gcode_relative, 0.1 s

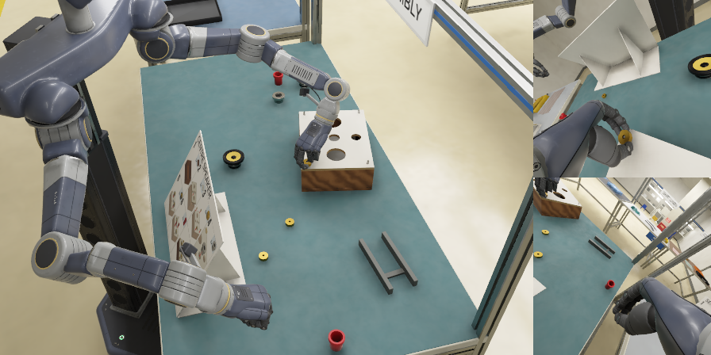R 590 -401 1062, 0 0 -100, 77 64 0, 0, tips 15 43 124, 24 50 125, 6 51 125, -10 41 60, -21 41 55. L 521 229 934, 0 0 -100, 41 91 0, 17, tips 17 -30 124, 23 -62 125, 5 -62 125, -11 -43 56, -22 -41 51. Base. Camera 858 -915 2012, -28 67 -69, 94 34 -5

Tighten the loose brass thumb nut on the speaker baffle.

T2 G91 G1 X0.0 Y0.0 Z0.0 A-0.1 B0.0 C-4.6 S2.6
T2 M100 (thumb) -1.0 0.7 0.9
